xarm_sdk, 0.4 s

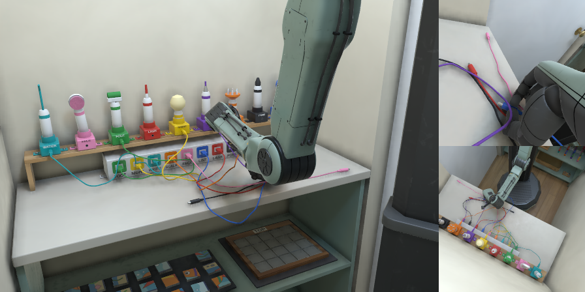R 343 -350 13, 6 -23 -97, -96 -27 0, 0, tips 22 46 128, 25 69 131, 8 53 76, -14 50 69. Base. Camera -127 633 533, 51 -79 -35, -84 -54 -2
arm.set_servo_cartesian([342.6, -349.9, 12.7, 179.8, -13.9, -74.5])
arm.set_gripper_position(0)
arm.move_thumb(22.0, 46.1, 128.1)
arm.move_index(24.6, 68.7, 130.7)
arm.move_middle(8.2, 53.3, 76.4)
arm.move_ring(-13.6, 49.7, 69.1)
base.move(0.0, 0.0, 0.0)

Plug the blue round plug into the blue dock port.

arm.set_servo_cartesian([339.2, -347.3, 52.4, 179.8, -13.8, -74.0])
arm.move_thumb(26.4, 69.8, 112.7)
arm.move_index(29.6, 45.3, 114.4)
arm.move_middle(8.2, 53.1, 76.4)
arm.move_ring(-13.6, 51.2, 67.7)
